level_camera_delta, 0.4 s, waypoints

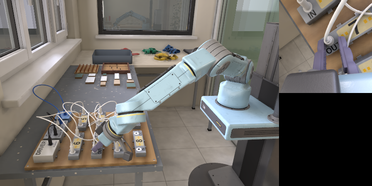R -136 450 620, -61 78 17, 31 3 95, 22. Camera 500, 1 37 93, 100 -2 0

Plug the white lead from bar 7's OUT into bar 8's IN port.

R510453495501501499500
